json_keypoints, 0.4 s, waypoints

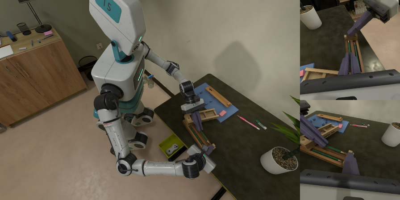R 601 -248 55, 49 66 -57, 81 -59 0, 0. L 537 -143 55, 46 -57 -68, -78 -63 1, 7. Base. Camera 358 -596 855, -16 59 -79, 97 23 -2
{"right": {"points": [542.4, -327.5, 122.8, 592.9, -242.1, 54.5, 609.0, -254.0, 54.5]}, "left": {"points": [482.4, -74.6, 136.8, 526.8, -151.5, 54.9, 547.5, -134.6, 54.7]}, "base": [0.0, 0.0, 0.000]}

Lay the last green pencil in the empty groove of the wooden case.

{"right": {"points": [542.8, -327.6, 120.4, 592.4, -242.3, 51.3, 608.8, -254.3, 51.2]}, "left": {"points": [485.9, -78.9, 123.9, 531.2, -151.2, 39.0, 546.8, -138.6, 38.9]}, "base": [0.0, 0.1, 0.000]}
